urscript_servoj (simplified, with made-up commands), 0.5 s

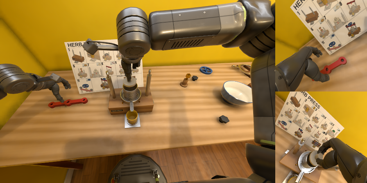R joints 122 20 -94 112 79 -84 89, 433 7 215, 0 -1 -100, 100 6 0, 16, tips 15 29 124, 23 58 125, 6 61 125, -10 43 56, -22 41 51. L joints 95 78 -90 119 63 -66 52, 464 354 89, 0 -1 -100, -100 -9 0, 79, tips 15 0 124, 24 -94 125, 7 -93 126, -10 -40 66, -22 -39 59. Torso joints 261. Base. Head -5 45. Camera 104 -3 488, 65 -6 -76, -8 -100 1
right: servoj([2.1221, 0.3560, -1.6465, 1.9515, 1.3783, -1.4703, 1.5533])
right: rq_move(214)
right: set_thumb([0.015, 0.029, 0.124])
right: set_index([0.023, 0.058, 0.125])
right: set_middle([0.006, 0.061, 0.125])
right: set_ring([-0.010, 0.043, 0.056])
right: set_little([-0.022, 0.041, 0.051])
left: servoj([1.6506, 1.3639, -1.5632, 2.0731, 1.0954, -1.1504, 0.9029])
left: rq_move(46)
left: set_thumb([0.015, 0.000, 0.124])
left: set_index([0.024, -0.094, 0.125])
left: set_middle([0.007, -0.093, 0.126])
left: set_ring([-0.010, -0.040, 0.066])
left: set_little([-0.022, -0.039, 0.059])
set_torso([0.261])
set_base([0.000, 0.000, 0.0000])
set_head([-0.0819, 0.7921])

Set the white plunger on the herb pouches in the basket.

right: servoj([2.1132, 0.3509, -1.6506, 1.9638, 1.3702, -1.4689, 1.5714])
right: rq_move(253)
right: set_thumb([0.016, 0.046, 0.119])
right: set_index([0.022, 0.050, 0.122])
right: set_middle([0.006, 0.051, 0.121])
right: set_ring([-0.010, 0.042, 0.056])
right: set_little([-0.021, 0.041, 0.051])
left: servoj([1.5780, 1.4028, -1.5921, 2.0305, 1.0493, -1.0374, 0.8690])
left: set_thumb([0.015, 0.001, 0.125])
left: set_index([0.024, -0.093, 0.125])
left: set_middle([0.007, -0.094, 0.126])
left: set_little([-0.021, -0.039, 0.059])
set_head([-0.0840, 0.7917])
